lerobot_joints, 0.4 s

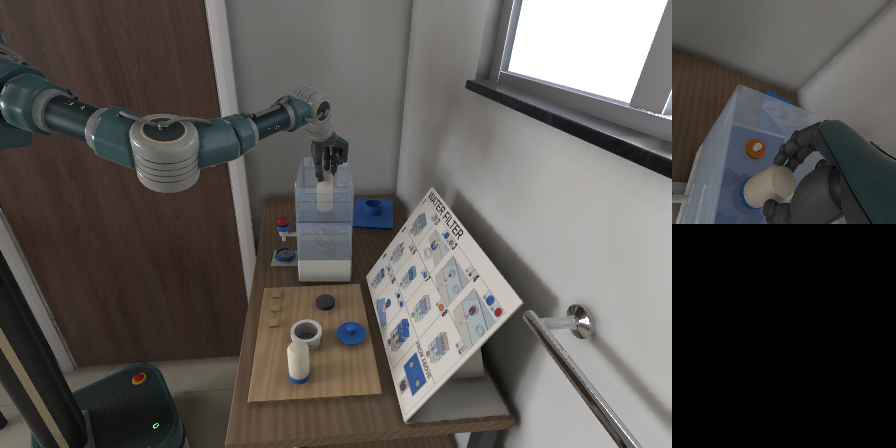R joints 61 50 -54 71 79 -61 -18, 669 -296 265, -1 0 -100, 87 50 -1, 36, tips 15 21 125, 24 71 126, 6 71 126, -10 40 66, -22 39 59. Torso joints 796. Base. Camera 138 -1043 628, 53 70 -49, 80 -60 0
{"j1.pos": 61.5, "j2.pos": 50.0, "j3.pos": -54.0, "j4.pos": 70.9, "j5.pos": 79.2, "j6.pos": -61.0, "j7.pos": -18.1, "grip.pos": 37, "thumb_x.pos": 14.8, "thumb_y.pos": 20.8, "thumb_z.pos": 124.6, "index_x.pos": 24.1, "index_y.pos": 71.2, "index_z.pos": 125.5, "middle_x.pos": 6.3, "middle_y.pos": 71.4, "middle_z.pos": 125.8, "ring_x.pos": -10.2, "ring_y.pos": 40.4, "ring_z.pos": 66.0, "little_x.pos": -21.7, "little_y.pos": 38.6, "little_z.pos": 59.5, "t1.pos": 795.5, "forward.pos": 0.0, "left.pos": 0.0, "turn_left.pos": 0.0}

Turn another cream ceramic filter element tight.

{"j1.pos": 60.5, "j2.pos": 50.4, "j3.pos": -57.2, "j4.pos": 82.9, "j5.pos": 49.1, "j6.pos": -65.9, "j7.pos": 37.0, "grip.pos": 20, "thumb_x.pos": 15.8, "thumb_y.pos": 34.8, "thumb_z.pos": 121.6, "index_x.pos": 23.1, "index_y.pos": 66.2, "index_z.pos": 124.5, "middle_x.pos": 6.4, "middle_y.pos": 65.0, "middle_z.pos": 123.1, "ring_x.pos": -10.2, "ring_y.pos": 40.4, "ring_z.pos": 61.3, "little_x.pos": -20.2, "little_y.pos": 39.3, "little_z.pos": 54.9, "t1.pos": 795.6, "forward.pos": 0.0, "left.pos": 0.0, "turn_left.pos": 0.0}
